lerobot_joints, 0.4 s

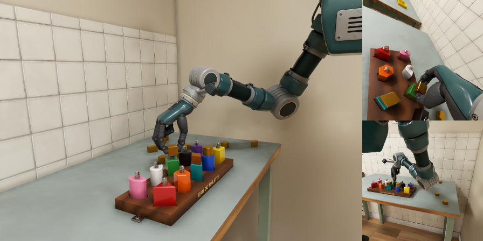R joints 28 10 -52 101 23 -72 12, 469 134 101, 0 2 -100, 69 72 2, 22, tips 15 28 124, 23 66 125, 7 65 125, -10 43 56, -22 42 50. Torso joints 845. Base. Camera 84 750 316, 49 -85 -18, -87 -49 -3
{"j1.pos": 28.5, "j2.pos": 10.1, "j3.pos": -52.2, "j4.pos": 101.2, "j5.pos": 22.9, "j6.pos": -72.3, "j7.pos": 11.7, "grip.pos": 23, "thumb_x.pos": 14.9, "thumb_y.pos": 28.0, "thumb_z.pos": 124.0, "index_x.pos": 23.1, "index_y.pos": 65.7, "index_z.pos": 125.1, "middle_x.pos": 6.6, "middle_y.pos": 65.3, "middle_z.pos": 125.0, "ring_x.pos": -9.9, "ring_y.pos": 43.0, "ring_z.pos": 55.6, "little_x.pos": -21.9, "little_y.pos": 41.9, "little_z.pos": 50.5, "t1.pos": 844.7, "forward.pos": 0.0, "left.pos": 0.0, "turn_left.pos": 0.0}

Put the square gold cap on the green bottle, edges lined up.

{"j1.pos": 27.4, "j2.pos": 10.2, "j3.pos": -52.7, "j4.pos": 99.5, "j5.pos": 22.2, "j6.pos": -69.8, "j7.pos": 11.2, "grip.pos": 8, "thumb_x.pos": 14.9, "thumb_y.pos": 31.0, "thumb_z.pos": 124.0, "index_x.pos": 23.1, "index_y.pos": 63.7, "index_z.pos": 125.1, "middle_x.pos": 6.6, "middle_y.pos": 63.3, "middle_z.pos": 125.0, "ring_x.pos": -10.1, "ring_y.pos": 43.2, "ring_z.pos": 55.5, "little_x.pos": -21.3, "little_y.pos": 41.5, "little_z.pos": 50.7, "t1.pos": 844.7, "forward.pos": 0.1, "left.pos": 0.0, "turn_left.pos": 0.0}
